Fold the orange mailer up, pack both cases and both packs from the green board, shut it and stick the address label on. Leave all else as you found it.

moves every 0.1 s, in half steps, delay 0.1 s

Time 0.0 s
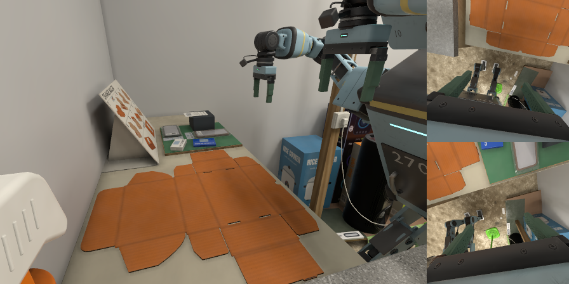C522 R547551476500600500476500597110e618505504 L567527370500600501476500597110e588495299

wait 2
R500502500e499496502 L500502500e498496499
Re500492504 Le498492496
Re500488504 Le498488496
Re498486506 Le499486494
R500502500e498484506 L500502500e497484493
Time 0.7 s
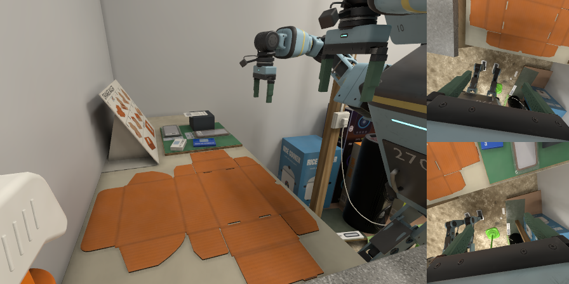C522 R547551476500600500475500597110e618503504 L567527370500600500476500597110e587493298

Re497480508 Le497480493
Re497478508 Le497478493
R499502502e497476508 L498502499e497476493
Re495476508 Le497476493
Re495474508 Le499472494
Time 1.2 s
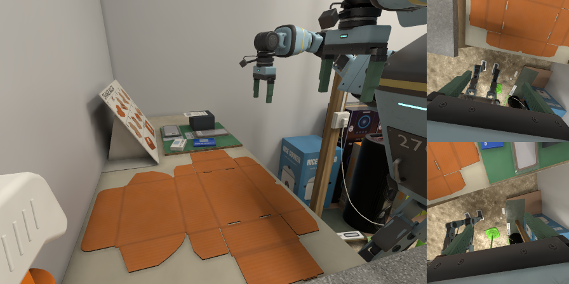C522 R547551476500600500475500597110e618498506 L567528370500600500476500597110e587487297

Re495476508 Le500472496
Re495478508 Le502474497
Re495480508 L500500500e501476498
Re496482507 Le503478499
R500500500e496488507 L500498500e503480499
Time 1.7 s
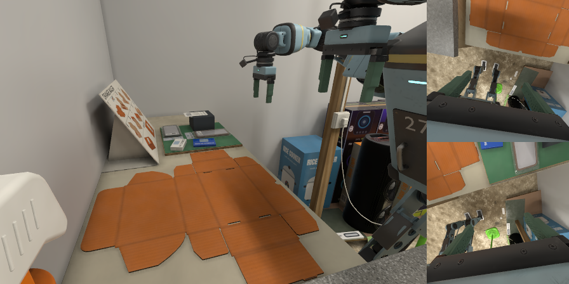C522 R547551476500600500475500597110e617491509 L567527370500600501476500597110e587480295

Re497492505 Le503484499
R500496500
Re499496502 L500498500e502494501
hold
hold
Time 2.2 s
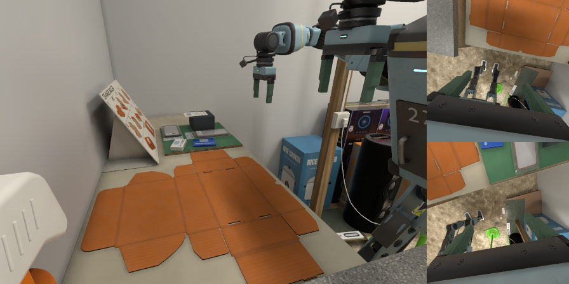C522 R547551476500600500475500597110e616489510 L567527370500600501476500597110e587477295

L500502500
hold
hold
B500499500
B502495501
B504490502
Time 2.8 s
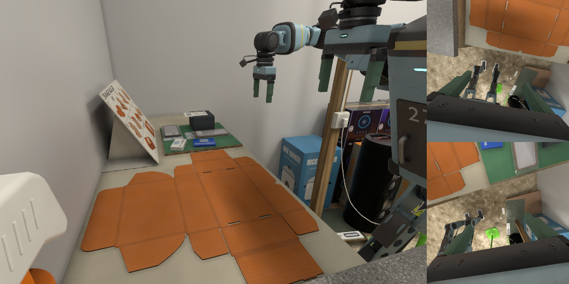C522 R547551476500600500475500597110e616489510 L567527370500600501476499597110e587476296

B505484503
B507479503
B508475504
B510471505
B511468506
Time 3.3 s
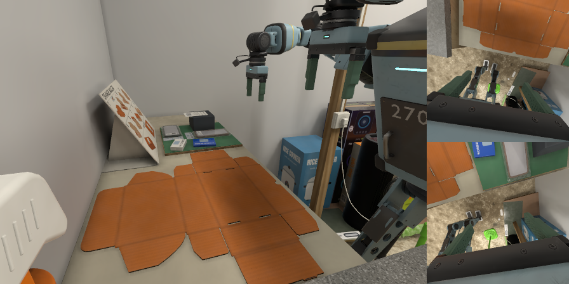C522 R540551484500600500474500597110e609489518 L561527378500600501475499597110e583476303

B512466506
B512465506
B512464506
B512465506
B511466506
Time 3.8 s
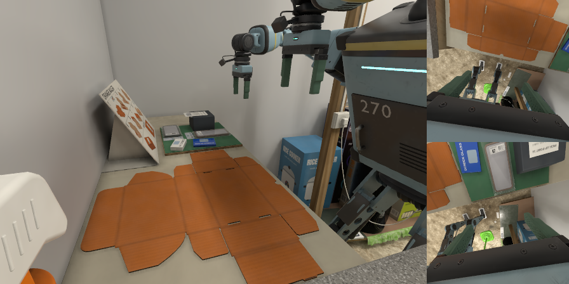C522 R526551498500600500472500596110e595489533 L550527393500600501473500596110e574476318

R500500500 B510469506
B510472505
B509476504
B507481504
B504486503
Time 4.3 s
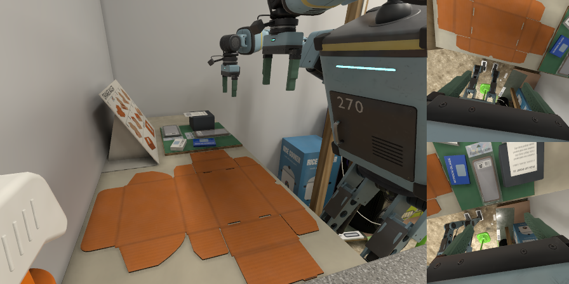C522 R514551510500600499470501595110e583489546 L540527405500600500471500596110e566476331

B502491502
hold
hold
hold
hold
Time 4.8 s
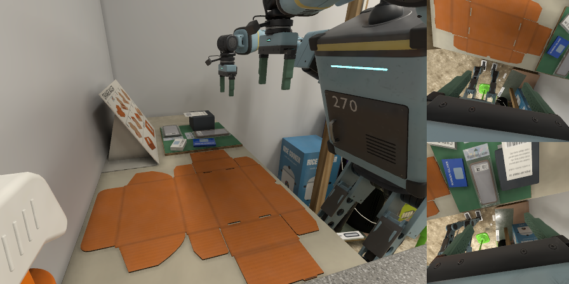C522 R512551512500600500470500595110e579489550 L539527407500600501470500596110e564476334

hold
hold
hold
hold
L476534468
L452570438
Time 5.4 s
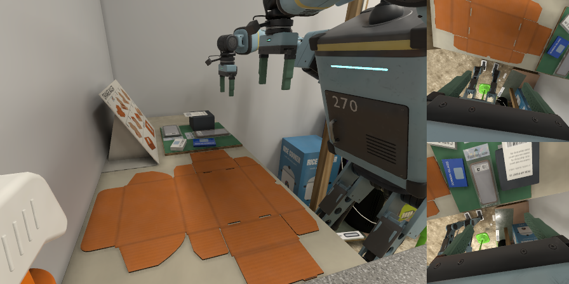C522 R512551512500600500470500595110e579489549 L539527407500600501470500596110e564476334

L442586424500502500500
L444582425
L445582426e499544457
L447582427
L447582427
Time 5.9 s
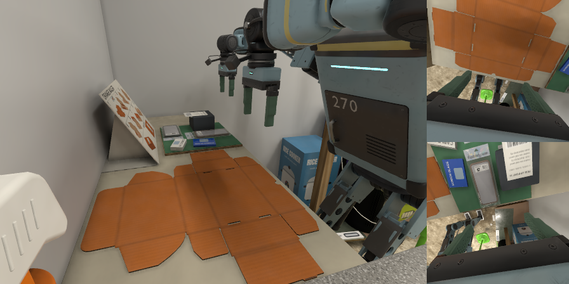C522 R512551512500600500470500595110e579489549 L524548388500600501471499596110e562490321

L446586429500502500500
L450594434
L458600444e496554488
L473606464499500502500e495552497
L486606481e492554505
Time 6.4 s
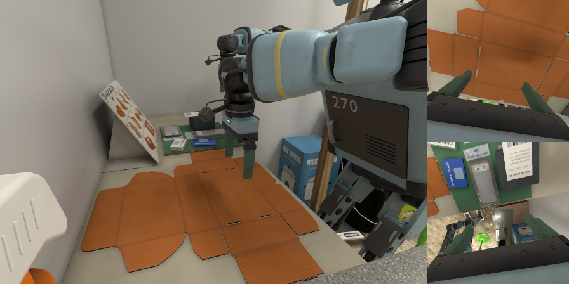C522 R512551512500600500470500595110e579489549 L510573370501600501472499596110e562505314

L494592494
L498566499
L499534502
hold
hold
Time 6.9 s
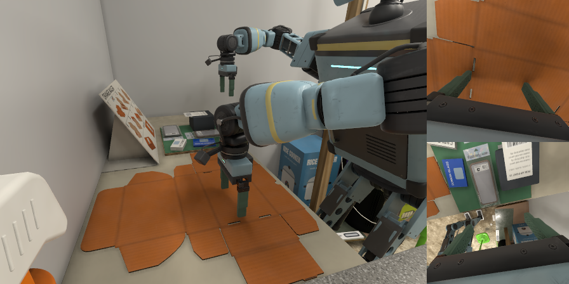C522 R512551512500600500470500595110e579489549 L508594368500600500472500596110e560516315

hold
R501502498
R503506492498498499500
R508512484498494496500e492522505
R514520471497488493500e485540509
R517526459497484493500e477554509
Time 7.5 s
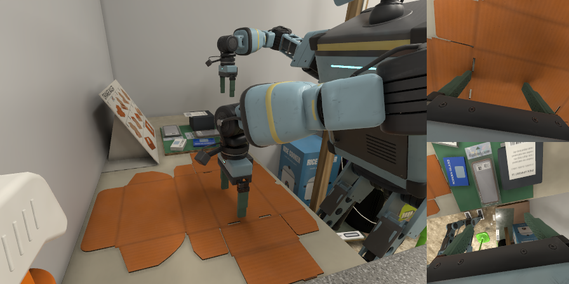C522 R513552510501600499468502595110e579491550 L508594368500600500472500596110e560516315

R519526448494480494500e472562506
R523528439495476492500e465572503
R523524431496472495500e456574495
R522520429498470499500
R522516429500468500500
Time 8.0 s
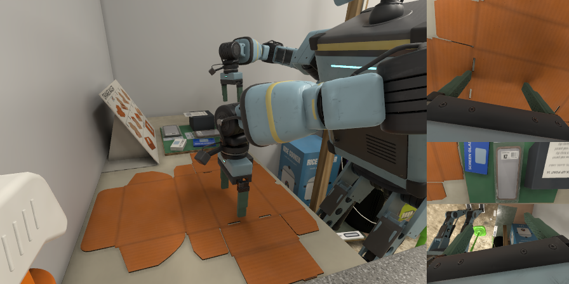C522 R519559495507600496449507586110e570508551 L508594368500600500472500596110e560516315

R520508429501468503500e446572477
R516502434500470504500
R514498442500474507500
R510498452502478508500
R508496462503482507500
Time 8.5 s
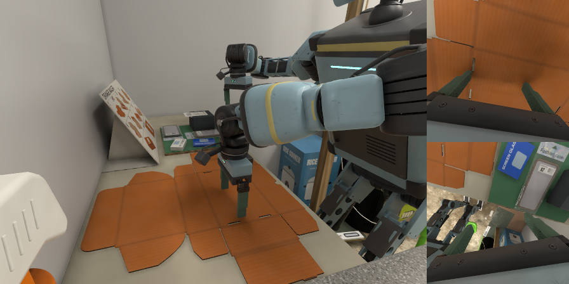C522 R524561477504600498427504568110e556526544 L508594368500600500472500596110e560516315

R505496474500488504500
R503498485499492502500
hold
R500500500500500500500
hold
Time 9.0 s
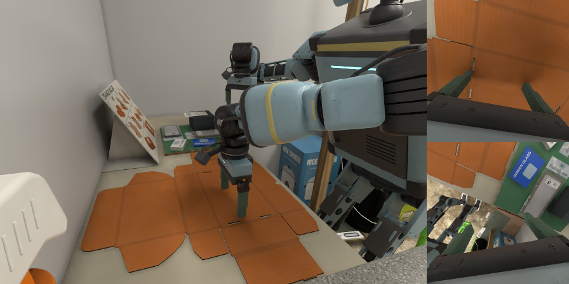C522 R525560471500600500420501560110e550531539 L508594368500600500472500596110e560516315

hold
R504510450500480500460e459512464
R508520403500460500460e421518427
R514524383500454500460e412506415
R525524385500454500460e419490412
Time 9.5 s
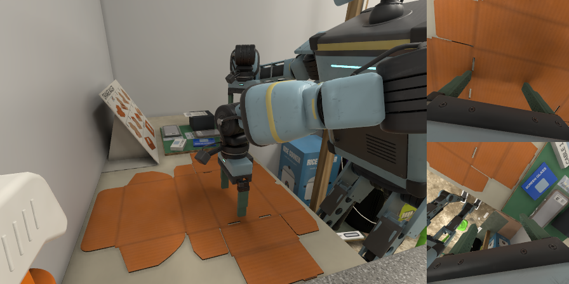C522 R526563458500600500410500544084e542533532 L508594368500600500472500596110e560516315

R536522390499452502460e426476409 L500498500
R545524393500452500460e433474404
R550524394498452499460e442478395 L500500500498500499500
R551526395498452499466e451496387
R545538401500456500500e464520386 L501502498
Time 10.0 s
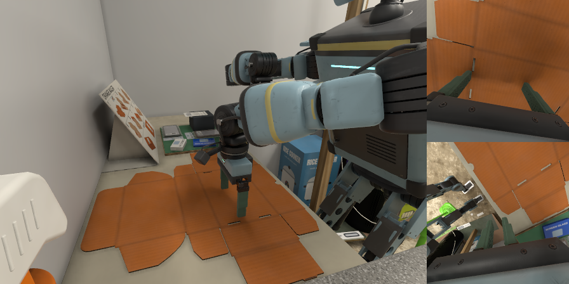C522 R537569428500600501400500500012e522528505 L508594368500600500472500596110e560516315

R537552407500460500500e480534392
R528574435498470499500e497546431
R523590465497482501500
R515582488
R507562500
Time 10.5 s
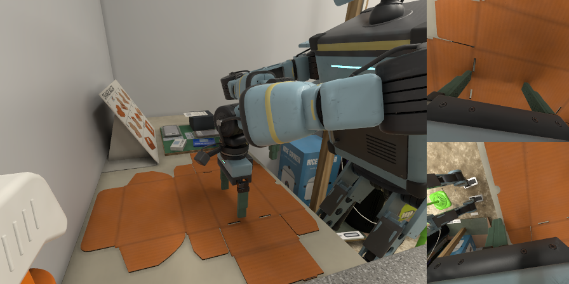C522 R546588411500600501404500472000e518537482 L508594368500600500472500596110e560516315

R503534502
R502512501
hold
hold
hold
L500506500
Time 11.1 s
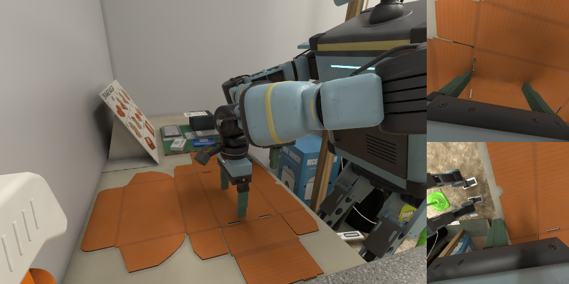C522 R546594411500600500404500472000e519542483 L508594368500600500472500596110e560516315

L500510500
L499512502500502500500
L499510502
L499510502
L500512500
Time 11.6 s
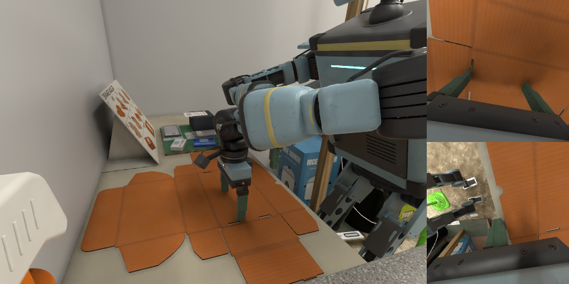C522 R546594411500600500404500472000e519542483 L508597368500600500473501596110e560518316

L500512500
L500512500
L500500500
hold
hold
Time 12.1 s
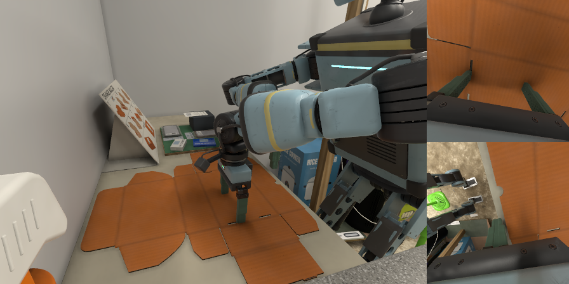C522 R547594411500600500404500472000e519542483 L508598368500600500473500596110e560519316

hold
hold
hold
R503514499 L500506500
R506526499 L500510500
R504528500 L500512500
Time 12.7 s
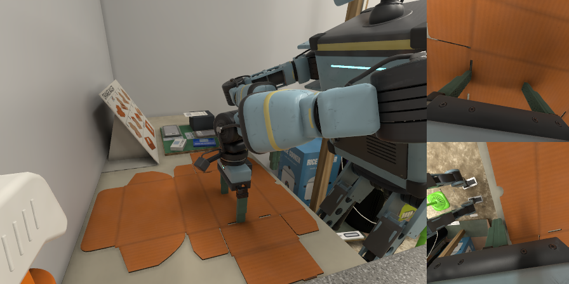C522 R547596411500600500404500472000e520543483 L508598368500600500473500596110e560519316

R500522500
R497516501
R497510501
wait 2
R493506500 L500518500
R487502499 L500524500
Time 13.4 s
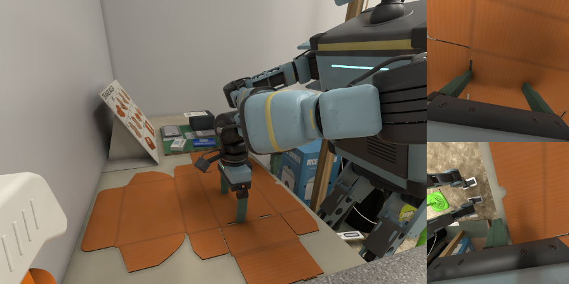C522 R548599411499600500404499472000e521545483 L508598368500600501473499596110e560519316

R481502497 L500526500
R482500495
R485496497500500500500
R492490497
R494478498
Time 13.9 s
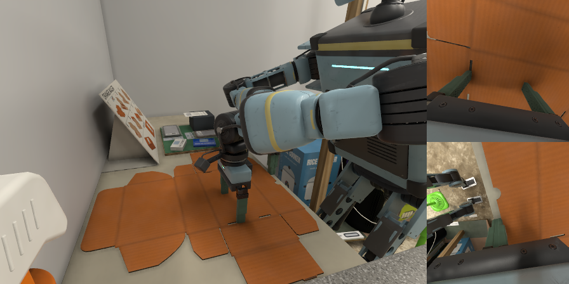C522 R545599410500600500404500472000e520545484 L508598368500600501473499596110e560519316

R491468499
R486464496
R483464496
R476464494496500500500
R469466492492500497500
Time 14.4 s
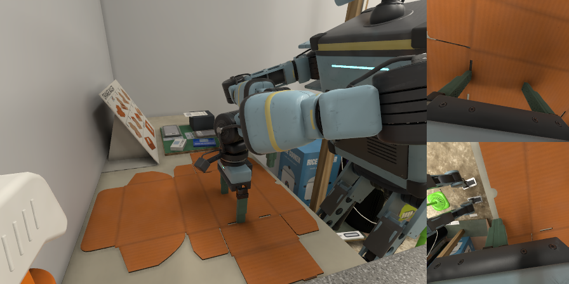C522 R543591410500600500404500472000e519541483 L508598368500600501473499596110e560520316

R465472492491500496500
R460480491488500497500
R457488489488500497500
R455492488489500495500
R452496486489500495500
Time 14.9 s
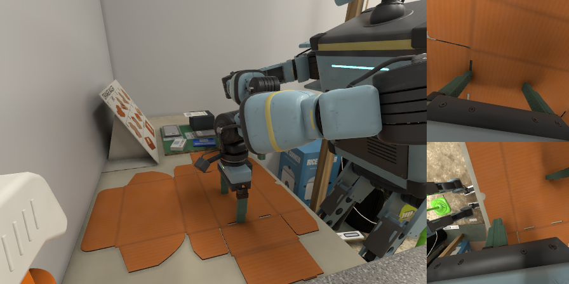C522 R534584407502600491404500472000e519537488 L508598368500600501473499596110e560520316

R449500486488500497500
R448508488489500498500
R448514488491500499500e501500506
R453522488
R457530489498500499500
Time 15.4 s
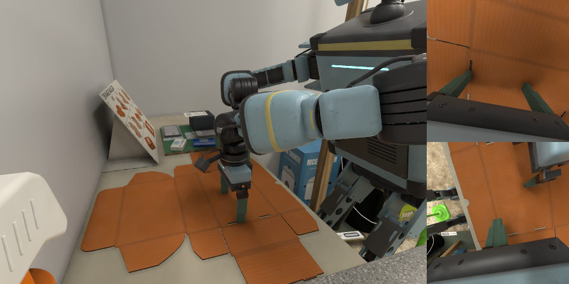C522 R521584403505598481404500472000e519538491 L508598368500600501473499596110e560520316

R466536490
R474538493
R483538496
R493536500
R497522501
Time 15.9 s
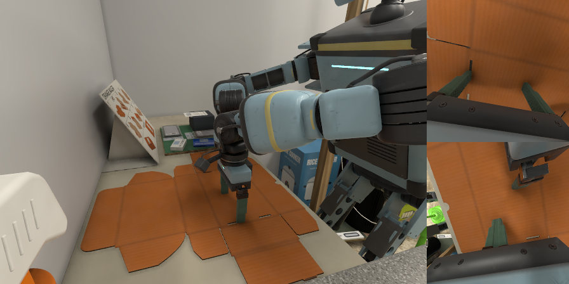C522 R514593401506598480404500472000e520541489 L508598368500600501473499596110e560520316

R498508499
hold
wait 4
R494504501
hold
R496502500
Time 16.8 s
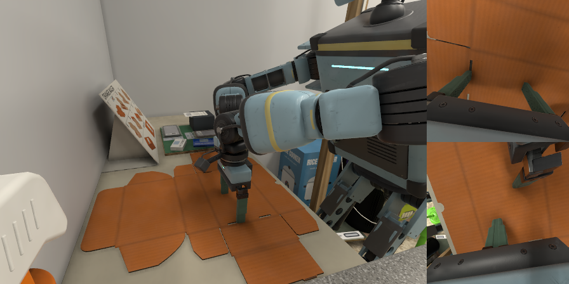C522 R514596401506598480404500472000e520543489 L508598368500600501473499596110e560520316

hold
hold
R506454502
R522410507503500499500
R558420516509500504500e489458502
R592460527514500504500e492474497
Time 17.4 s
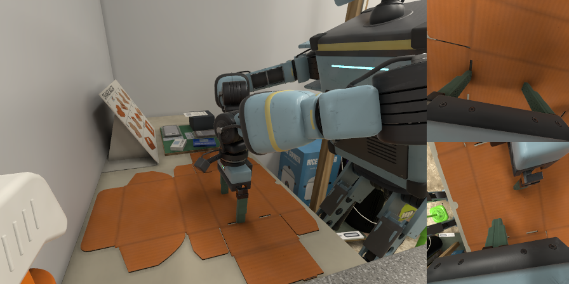C522 R517584402505598482404500472000e519539489 L508598368500600501473499596110e560520316

R606478531517500504500e493486488
R605482530515500503500e494492480
R585484524513500501500
R563490517512500500500
R532496509
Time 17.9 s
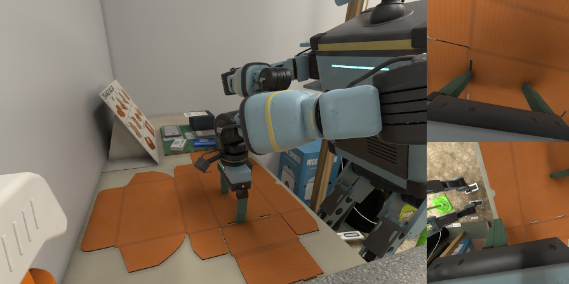C522 R544578410501600495404499472000e517534486 L508598368500600501473499596110e560520316

hold
hold
hold
R500544500503500499500
R502580501504500500500
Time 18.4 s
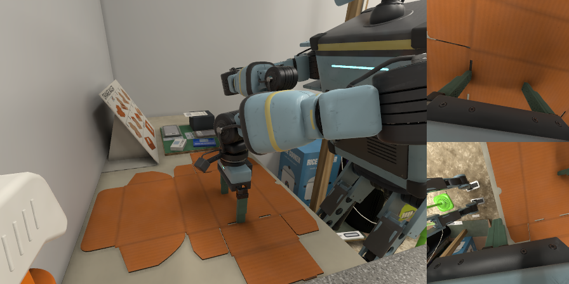C522 R546578411501600496404500472000e517534484 L508598368500600501473499596110e560520316

R502580501506500502500
R500558500
R500532500
hold
hold
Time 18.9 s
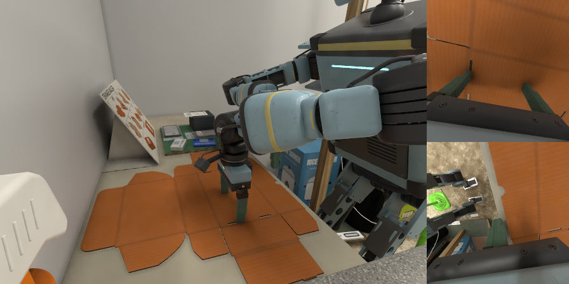C522 R547594411500600500404500472000e519543483 L508598368500600501473499596110e560519316

R498512499 L500520500
R498524499 L500514500
R497526501 L500512500
R497522501
R498516499
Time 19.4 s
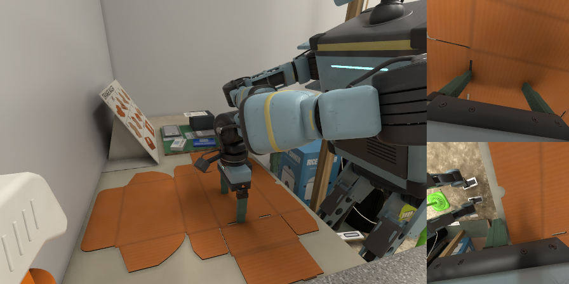C522 R547598411500600500404500472000e520545483 L508598368500600501473499596110e560519316

R498510499
R498506499
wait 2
R494504498 L500520500
R488502497 L500526500
R482502495500500500500
R480502494
